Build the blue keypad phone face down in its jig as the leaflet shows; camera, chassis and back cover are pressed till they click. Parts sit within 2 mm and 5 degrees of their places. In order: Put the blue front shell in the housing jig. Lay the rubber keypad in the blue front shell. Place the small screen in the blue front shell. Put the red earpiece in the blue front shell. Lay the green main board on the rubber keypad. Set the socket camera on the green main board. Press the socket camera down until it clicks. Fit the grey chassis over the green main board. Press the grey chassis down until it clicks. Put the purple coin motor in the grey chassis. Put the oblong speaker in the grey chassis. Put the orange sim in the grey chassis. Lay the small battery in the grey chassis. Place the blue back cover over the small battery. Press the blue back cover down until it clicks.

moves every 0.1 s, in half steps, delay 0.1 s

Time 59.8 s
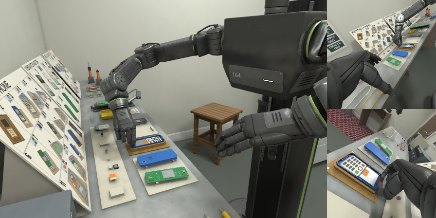C519 R471584399506600502535500406004t514526590i515548591m505537558r492535551l482534546e481525487 L537554335487591540597521485080t513510603i518411604m503410605r489410602l476412586e638510303

R502504502
hold
hold
hold
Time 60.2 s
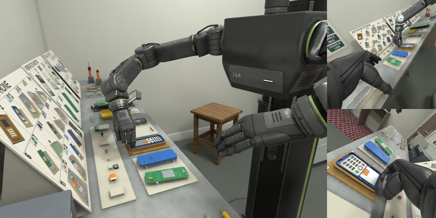C519 R471585399506600502534500406004t514526590i515548591m505537558r492535551l482534546e481525487 L537554335487591540597521485080t513510603i518411604m503410605r489410602l476412586e638510303

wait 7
Rt499501499i500499499
Rt501500500i500499500
Rt500499500i500501500
Rt501498500i500502500
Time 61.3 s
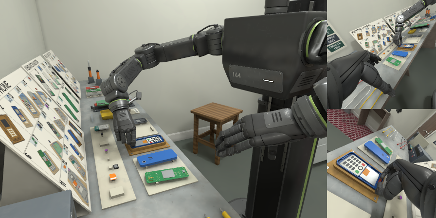C519 R471585399506600502534500406004t514526590i515548591m505537558r492535551l482534546e481525487 L537554335487591540597521485080t513510603i518411604m503410605r489410602l476412586e638510303

Rt500497500i500504500
Rt500496500i499507500m500500502r500500502l500500501
Rt500498500m500500503
Rm500500504l500500501
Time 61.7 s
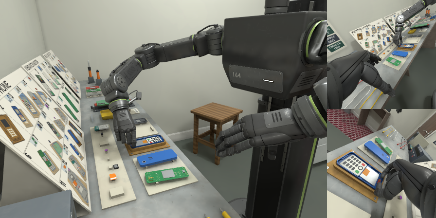C519 R471585399506600502534500406009t515523590i515552591m505537558r492535551l482534547e481525487 L537554335487591540597521485080t513510603i518411604m503410605r489410602l476412586e638510303

Rr499500502l500500501
R502492502l500500501
R502484502m500500501l500500501
R502474502r500500501l500500501
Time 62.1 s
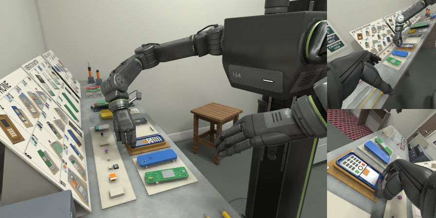C519 R471585399506600502534500406011t515522590i514556591m505536562r491534554l482534548e481525487 L537554335487591540597521485080t513510603i518411604m503410605r489410602l476412586e638510303

R502472500
R500474500
R500482500r500499501l500499501
hold
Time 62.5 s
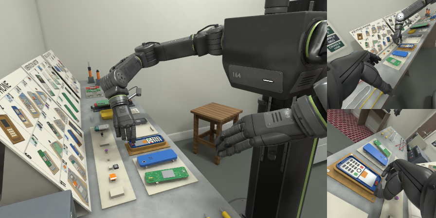C519 R471581399506600502534500406011t515523590i514556591m505536562r491534555l482534549e481523488 L537554335487591540597521485080t513510603i518411604m503410605r489410602l476412586e638510303

hold
R502498502
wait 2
R507492493500512500500t499494500i499506500
R515486482500524500500t499491501i499509500
